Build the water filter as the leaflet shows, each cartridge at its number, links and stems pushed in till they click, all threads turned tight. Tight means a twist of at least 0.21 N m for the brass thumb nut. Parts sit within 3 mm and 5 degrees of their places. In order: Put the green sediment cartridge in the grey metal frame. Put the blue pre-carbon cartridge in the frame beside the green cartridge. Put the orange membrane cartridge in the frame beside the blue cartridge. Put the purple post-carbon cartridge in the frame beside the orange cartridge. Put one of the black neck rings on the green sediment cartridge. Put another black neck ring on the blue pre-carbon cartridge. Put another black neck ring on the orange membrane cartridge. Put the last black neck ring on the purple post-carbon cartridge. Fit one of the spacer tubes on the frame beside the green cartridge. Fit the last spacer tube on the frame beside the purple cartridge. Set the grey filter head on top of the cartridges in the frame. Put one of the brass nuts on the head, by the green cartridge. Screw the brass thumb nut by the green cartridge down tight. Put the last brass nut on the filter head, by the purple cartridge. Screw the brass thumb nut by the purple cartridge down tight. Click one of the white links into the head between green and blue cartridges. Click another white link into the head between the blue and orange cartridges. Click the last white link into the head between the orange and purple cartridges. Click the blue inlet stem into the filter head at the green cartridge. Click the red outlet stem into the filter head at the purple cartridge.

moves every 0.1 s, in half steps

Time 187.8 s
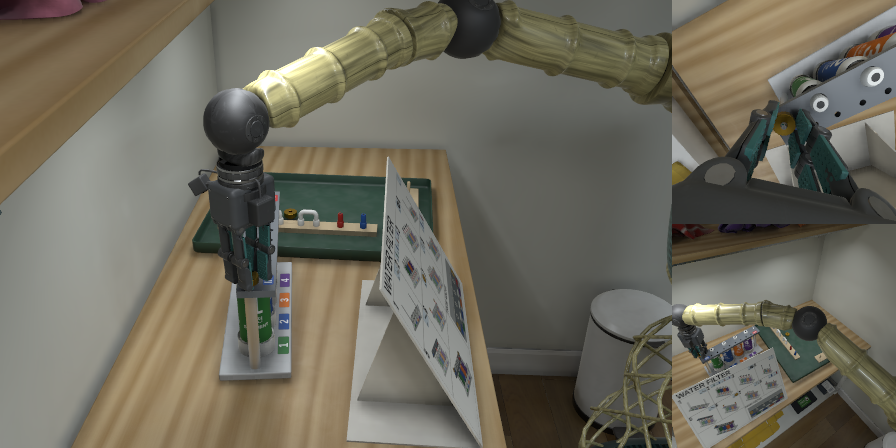C528 R470637470501600500567499574025e557565551

R500500498502604500500e508488488
R500500498502602500500
R500500498500592500500e504488491
R500500498500576500500
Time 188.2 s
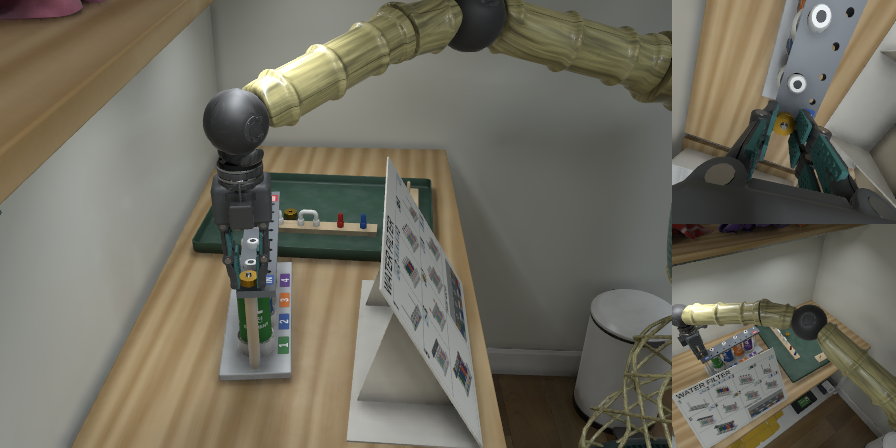C528 R470637470501600500600499500025e558562549

R500500498500544500500
hold
hold
hold
R500500500500500500500
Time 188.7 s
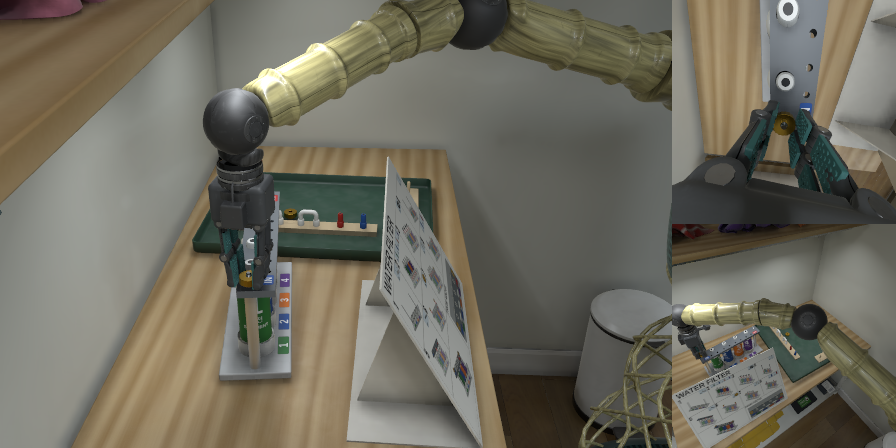C528 R470637470501600500598499480025e559561548

hold
hold
hold
R500500498500468500511
R500500498500436500500
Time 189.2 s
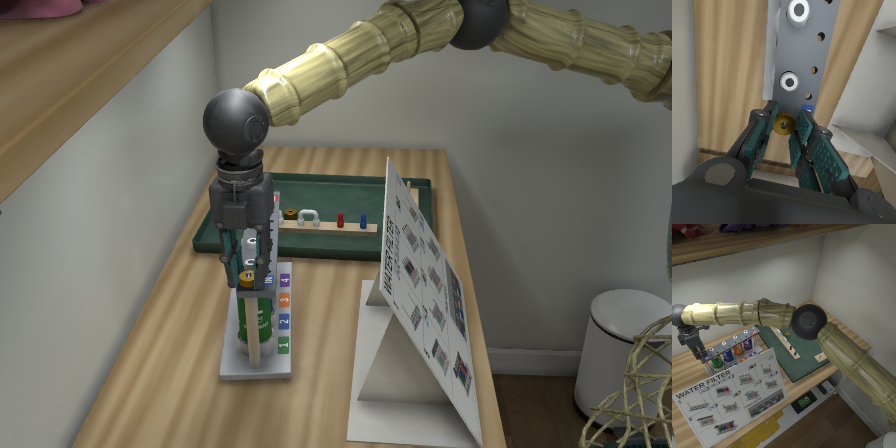C528 R470637470501600500600499495033e559561548

R500500498500414500500e496514509
R500500500500402500500
R500500500500398500500e494516509
R500498500500396500500
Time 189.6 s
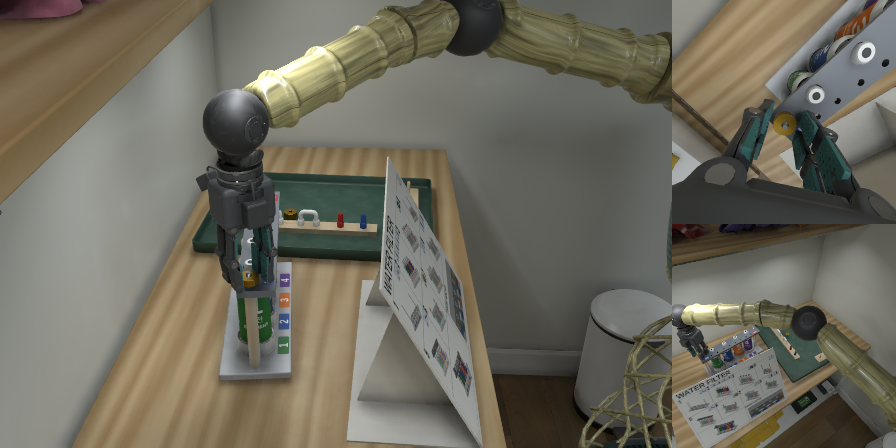C528 R470637469501600500578499562036e557564550

R502500500500396500500e492518510
R502500500500396500500
R500500500500396500500
R500498500500396500500e493516506
